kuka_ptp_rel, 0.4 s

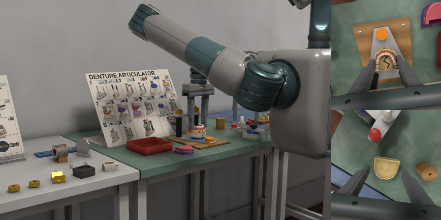R joints 98 52 -95 111 -85 89 -58, 562 -285 876, 0 0 -100, 89 46 0, 82. L joints 116 14 -116 104 111 -67 79, 550 10 886, 0 0 -100, 0 100 0, 55. Torso joints 584. Base. Camera -615 1078 1220, 78 -61 -17, -61 -79 1

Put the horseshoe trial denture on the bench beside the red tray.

R: PTP_REL {A1 -0.05, A2 -0.04, A3 -0.03, A4 0.04, A5 -0.07, A6 -0.05, A7 0.08}
L: PTP_REL {A1 2.70, A2 4.23, A3 -0.38, A4 4.27, A5 0.80, A6 -0.49, A7 -0.61}
L: GRIP(45.1)
SET_torso({t1 0.9})
